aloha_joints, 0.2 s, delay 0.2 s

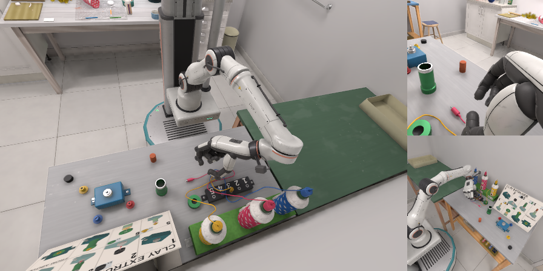R joints -7 33 66 -105 150 100, 619 -128 71, 12 -50 -86, -88 -46 14, 12, tips 24 43 155, 25 91 156, 9 62 105, -14 58 93, -30 55 85. Torso joints 154. Base. Camera 860 -307 698, -50 30 -81, 34 93 13
[-0.119, 0.582, 1.154, -1.825, 2.623, 1.739, 0.09, 0.024, 0.043, 0.155, 0.025, 0.091, 0.156, 0.009, 0.062, 0.105, -0.014, 0.058, 0.093, -0.030, 0.055, 0.085, 0.154, 0.000, 0.000, 0.000]

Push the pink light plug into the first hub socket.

[-0.059, 0.615, 1.163, -1.616, 2.485, 2.092, 0.09, 0.024, 0.042, 0.154, 0.024, 0.091, 0.156, 0.009, 0.062, 0.105, -0.014, 0.057, 0.093, -0.030, 0.055, 0.085, 0.154, 0.000, 0.000, 0.000]
